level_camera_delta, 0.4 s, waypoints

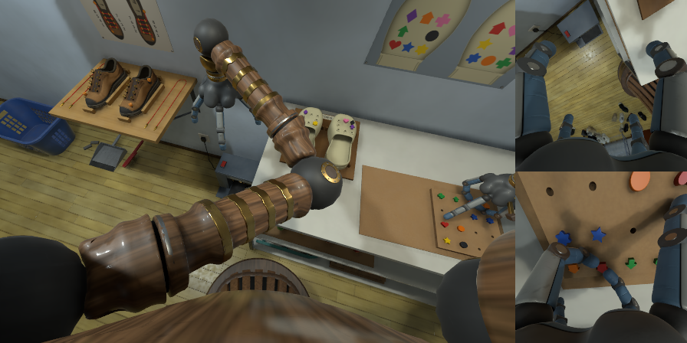R 831 835 319, 0 100 0, -41 0 91, 18, tips 0 -19 163, 138 0 164, 0 19 163, -141 0 162. L -111 599 537, 0 100 0, 100 0 -4, 195, tips 0 110 179, 110 0 179, 0 -110 179, -110 0 179. Base. Camera 856, 0 87 48, 100 0 0

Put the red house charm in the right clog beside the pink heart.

R485467512500500500497t500501499i503500497m500498499r504500503 L500500500 B500500500
